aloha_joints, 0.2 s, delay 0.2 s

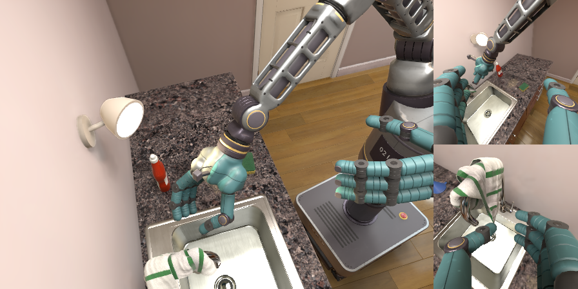R joints -21 47 -20 84 23 13 53, 989 -35 292, 63 24 -74, 36 -93 1, 48, tips 0 -39 232, 37 37 235, 0 37 235, -37 37 235. L joints 5 -4 -9 131 70 51 -46, 591 97 540, 51 -79 -34, -86 -47 -17, 202, tips 0 120 232, 37 -117 234, 0 -117 234, -37 -117 234. Torso joints 228. Camera 1038 306 1098, -22 -55 -81, -90 44 -5
[0.089, -0.063, -0.150, 2.281, 1.217, 0.884, -0.797, 1.00, 0.000, 0.120, 0.232, 0.037, -0.117, 0.234, 0.000, -0.117, 0.234, -0.037, -0.117, 0.234, -0.363, 0.823, -0.347, 1.458, 0.403, 0.231, 0.919, 0.24, 0.000, -0.039, 0.232, 0.037, 0.037, 0.235, 0.000, 0.037, 0.235, -0.037, 0.037, 0.235, 0.228]

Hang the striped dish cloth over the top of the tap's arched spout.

[0.088, -0.062, -0.149, 2.281, 1.218, 0.881, -0.797, 1.00, 0.000, 0.120, 0.232, 0.037, -0.117, 0.234, 0.000, -0.117, 0.234, -0.037, -0.117, 0.234, -0.097, 0.613, 0.012, 1.800, 0.367, -0.082, 0.766, 0.34, 0.000, -0.050, 0.232, 0.037, 0.047, 0.235, 0.000, 0.047, 0.235, -0.037, 0.047, 0.235, 0.228]
